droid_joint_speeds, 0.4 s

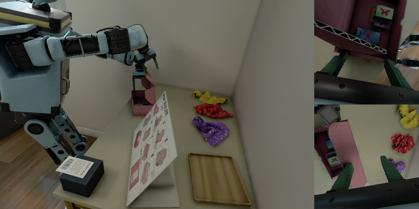R joints 110 6 -100 78 77 -76 -11, 561 18 270, 41 -2 -91, 91 -6 41, 61. L joints 64 31 -61 77 82 -75 -57, 516 135 83, -3 -47 -88, -100 4 1, 84. Torso joints 504. Base. Camera 305 -1015 652, 25 82 -51, 97 -25 7

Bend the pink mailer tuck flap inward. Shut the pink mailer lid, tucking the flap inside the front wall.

[-0.16, -0.01, -0.05, 0.00, 0.16, 0.02, -0.01, 0.44, 0.00, 0.00, 0.00, -0.01, 0.00, 0.00, -0.01, 0.23, 0.001, 0.000, 0.000, 0.000]
